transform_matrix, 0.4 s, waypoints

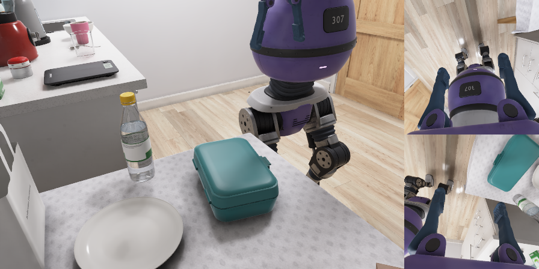R 428 -444 294, 0 0 -100, 0 -100 0, 100. L 371 -65 390, 0 0 -100, 0 -100 0, 100. Camera 983 -869 443, -81 33 -48, 41 91 -6
right matrix: 1.000 0.000 0.001 0.428 0.000 -1.000 -0.001 -0.444 0.001 0.001 -1.000 0.294; gripper: 0.100
left matrix: 1.000 0.001 0.001 0.371 0.001 -1.000 -0.001 -0.065 0.001 0.001 -1.000 0.390; gripper: 0.100

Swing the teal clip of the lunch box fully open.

right matrix: 0.979 -0.160 0.129 0.420 -0.144 -0.982 -0.125 -0.563 0.146 0.104 -0.984 0.261
left matrix: 1.000 0.001 0.000 0.371 0.001 -1.000 -0.001 -0.065 0.000 0.001 -1.000 0.390
